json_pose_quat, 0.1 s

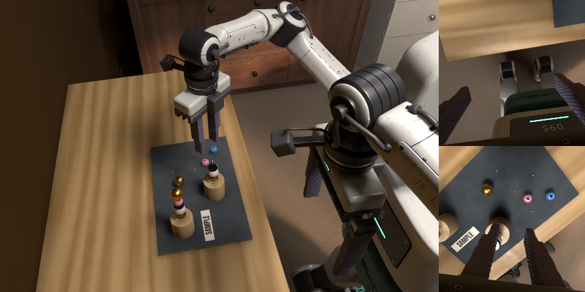R 444 -262 152, 0 0 -100, -76 -65 0, 39. L 295 75 279, 0 0 -100, 0 -100 0, 128. Base. Camera 490 364 807, -8 -68 -73, -99 16 -4
{"right": {"position": [0.444, -0.262, 0.152], "rotation": [0.001, -0.910, 0.415, -0.001], "gripper": 0.039}, "left": {"position": [0.295, 0.075, 0.279], "rotation": [0.000, 1.000, 0.000, 0.000], "gripper": 0.128}, "base": [0.000, 0.000, 0.000]}

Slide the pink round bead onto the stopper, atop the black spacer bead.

{"right": {"position": [0.447, -0.288, 0.130], "rotation": [0.001, -0.936, 0.351, -0.001]}, "left": {"position": [0.296, 0.075, 0.279]}}
